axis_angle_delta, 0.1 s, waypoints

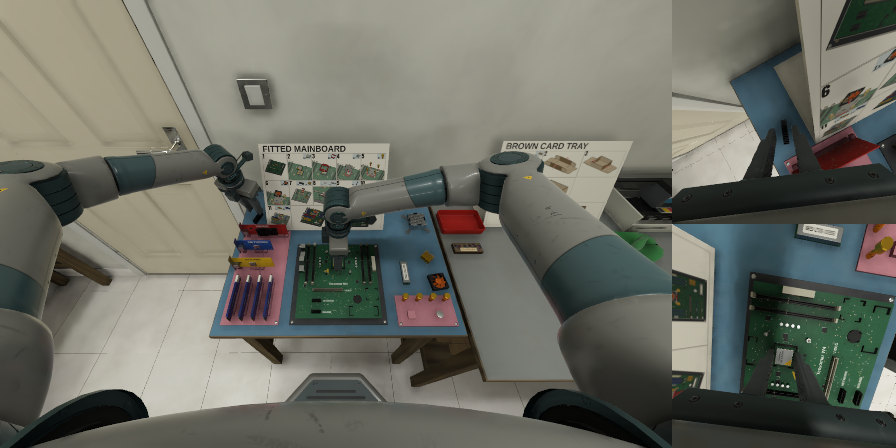R 517 -7 39, 0 0 -100, -100 -1 0, 36. L 717 295 56, 20 -7 -98, -35 -94 0, 29. Base. Head 0 52. Camera 132 1 722, 61 0 -79, 0 -100 0

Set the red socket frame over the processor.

right position: 1.0 -2.0 2.0; rotation: 0.19 -0.18 -0.96 0.5
left position: 0.0 -0.1 0.0; rotation: 0.45 0.65 0.61 0.7
base: 0.0 0.0 0.0
head: 0.5 -0.5
